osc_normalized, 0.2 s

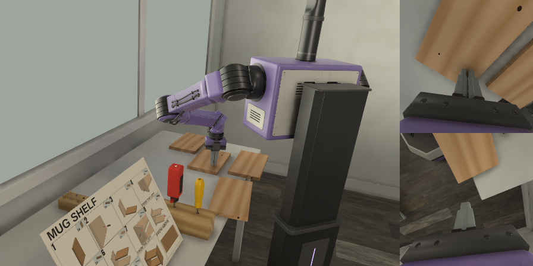R 529 -250 903, 0 0 -100, 82 57 0, 0. L 426 120 804, 0 0 -100, -26 -97 0, 6. Base. Camera -856 740 1458, 87 -36 -34, -36 -93 7

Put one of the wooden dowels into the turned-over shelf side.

[0.000, 0.000, 0.000, 0.000, 0.000, 0.000, 1.00, 0.000, -0.001, -0.030, 0.000, 0.000, 0.000, 1.00, 0.000, 0.000, 0.000]
